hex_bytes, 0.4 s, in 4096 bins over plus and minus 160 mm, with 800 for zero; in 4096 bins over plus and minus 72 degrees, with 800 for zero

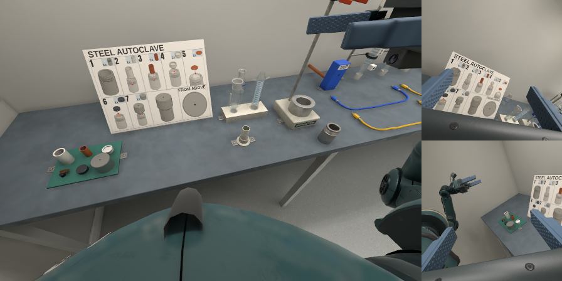R 146 64 228, -98 12 14, 16 19 97, 110. L -374 74 228, 18 7 98, 90 -41 -14, 110. Base. Head -7 49. Camera 493, 0 76 65, 100 0 0

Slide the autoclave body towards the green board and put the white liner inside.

7DE83B7CB82D7F57A34F286080D8907E284982C5D1800800800800800
